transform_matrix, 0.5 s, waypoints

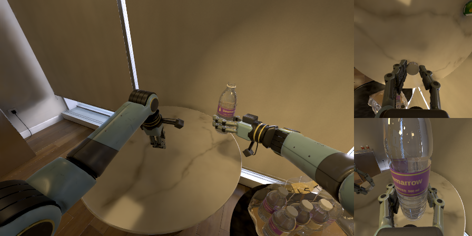R 655 84 1037, 47 86 -17, 88 -48 0, 52. L 522 279 947, 34 0 -94, 92 23 33, 30. Head 25 33. Camera 152 38 1351, 76 35 -55, 42 -91 0
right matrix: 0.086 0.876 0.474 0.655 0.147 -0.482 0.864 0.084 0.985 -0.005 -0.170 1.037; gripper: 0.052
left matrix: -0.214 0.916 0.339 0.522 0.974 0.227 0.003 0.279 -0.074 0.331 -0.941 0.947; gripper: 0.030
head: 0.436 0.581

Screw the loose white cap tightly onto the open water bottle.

right matrix: 0.085 0.877 0.473 0.655 0.149 -0.481 0.864 0.084 0.985 -0.003 -0.172 1.037; gripper: 0.048
left matrix: -0.531 0.767 0.360 0.596 0.818 0.575 -0.020 0.228 -0.223 0.283 -0.933 1.036; gripper: 0.020
head: 0.437 0.582
